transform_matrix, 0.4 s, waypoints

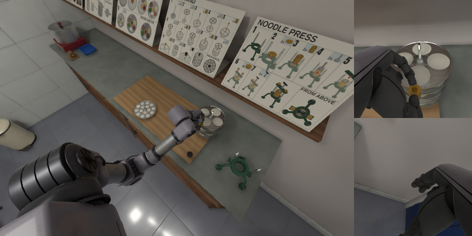R 523 -318 283, 0 -13 -99, 99 -11 1, 96, tips 15 -12 123, 26 105 124, 5 106 125, -16 106 122, -40 102 103. L 514 295 209, 23 -39 -89, -79 -61 7, 7, tips 15 -30 108, 22 -59 109, 5 -45 63, -12 -43 56, -28 -40 51. Base. Head 56 57. Camera 199 58 850, 30 46 -84, 83 -55 0
right matrix: 0.115 0.993 -0.001 0.523 0.985 -0.114 -0.126 -0.318 -0.126 0.014 -0.992 0.283; gripper: 0.096; thumb: 0.015 -0.012 0.123; index: 0.026 0.105 0.124; middle: 0.005 0.106 0.125; ring: -0.016 0.106 0.122; little: -0.040 0.102 0.103
left matrix: 0.575 -0.786 0.226 0.514 -0.685 -0.614 -0.393 0.295 0.448 0.071 -0.891 0.209; gripper: 0.007; thumb: 0.015 -0.030 0.108; index: 0.022 -0.059 0.109; middle: 0.005 -0.045 0.063; ring: -0.012 -0.043 0.056; little: -0.028 -0.040 0.051
base: 0.000 0.000 0.000
head: 0.984 0.992

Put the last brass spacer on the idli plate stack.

right matrix: 0.115 0.993 -0.001 0.523 0.986 -0.114 -0.125 -0.318 -0.125 0.013 -0.992 0.283
left matrix: 0.659 -0.700 0.275 0.610 -0.604 -0.710 -0.362 0.340 0.449 0.072 -0.891 0.241; gripper: 0.000; thumb: 0.016 -0.036 0.106; index: 0.022 -0.052 0.106; little: -0.027 -0.040 0.052
